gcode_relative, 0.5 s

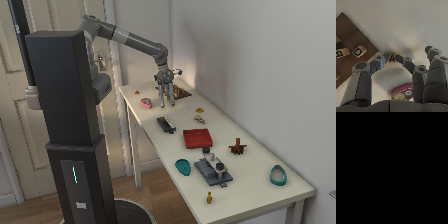R 486 -317 30, -6 -21 -98, -100 3 5, 15, tips 0 -19 176, 30 95 176, 0 19 178, -30 95 176. Base. Camera -1171 -641 749, 88 19 -43, 18 -98 -5

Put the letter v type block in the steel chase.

G91 G1 X2.2 Y-0.7 Z17.0 A0.0 B0.0 C0.5 S34.5
M100 (thumb) 0.0 -10.5 0.2
M100 (index) 0.0 18.0 -9.4
M100 (middle) 0.0 9.3 0.2
M100 (ring) 0.0 18.0 -9.4
